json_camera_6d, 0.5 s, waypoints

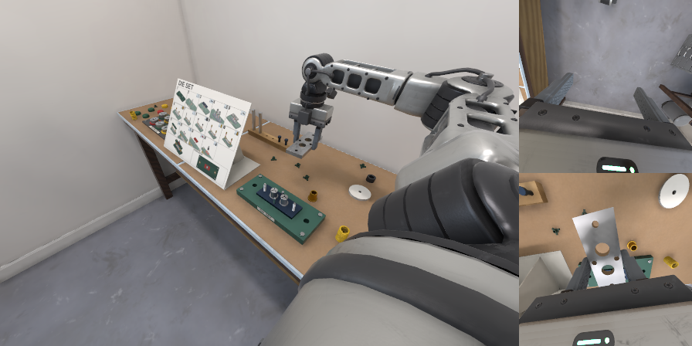R 144 -97 611, 0 77 64, 79 39 -47, 54. L -424 51 130, 0 76 64, -70 46 -55, 110. Base. Head -46 40. Camera 1267, 0 -76 -65
{"right": {"position": [0.144, -0.097, 0.611], "rotation": [0.613, -0.508, 0.605, 0.790, 0.392, -0.471], "gripper": 0.054}, "left": {"position": [-0.424, 0.051, 0.130], "rotation": [0.718, 0.448, -0.533, -0.696, 0.463, -0.549], "gripper": 0.110}, "base": [0.000, 0.000, 0.000], "head": [-0.799, 0.701]}

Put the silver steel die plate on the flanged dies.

{"right": {"position": [0.145, -0.099, 0.609], "rotation": [0.613, -0.509, 0.604, 0.790, 0.395, -0.469], "gripper": 0.044}, "left": {"position": [-0.423, 0.052, 0.129], "rotation": [0.718, 0.450, -0.530, -0.696, 0.464, -0.548], "gripper": 0.110}, "base": [-0.116, 0.000, 0.000], "head": [-0.799, 0.700]}
